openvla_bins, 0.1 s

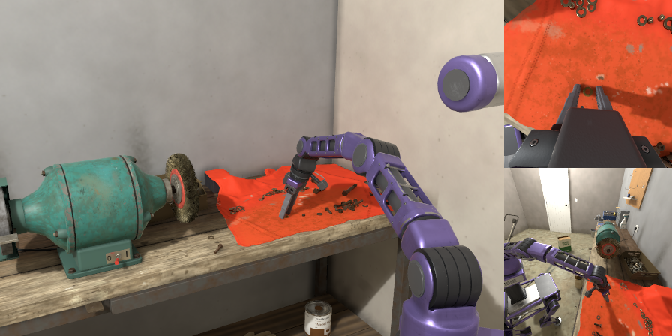R 109 146 1666, -28 85 45, 52 -26 81, 30. Camera 1532, -1 -95 -30

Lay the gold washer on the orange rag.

128 126 127 128 128 128 98
